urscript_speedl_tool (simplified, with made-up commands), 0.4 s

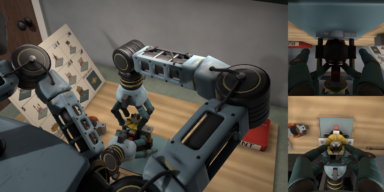R -41 589 603, 0 100 0, 93 0 -37, 40, tips 18 -28 131, 19 28 131, -19 28 131, -19 -28 131. L -39 680 608, 36 45 82, -92 0 40, 112, tips 19 64 132, 19 -71 129, -19 -17 131, -19 17 131. Base. Camera 780, -1 64 77, 100 1 0

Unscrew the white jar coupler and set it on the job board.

right: speedl(in_tool([-0.001, 0.001, 0.000, 0.00, 0.00, -0.03]), a=5)
right: rq_move(210)
right: set_thumb([0.000, 0.012, 0.001])
right: set_index([0.000, -0.006, 0.000])
right: set_middle([0.000, -0.013, 0.000])
right: set_ring([0.000, 0.011, 0.000])
left: speedl(in_tool([0.000, 0.000, 0.000, 0.00, 0.00, 0.00]), a=5)
left: rq_move(0)
left: set_thumb([0.000, 0.000, 0.000])
left: set_index([0.000, 0.000, 0.000])
left: set_middle([0.000, 0.000, 0.000])
left: set_ring([0.000, 0.000, 0.000])
set_base([0.000, 0.000, 0.000])
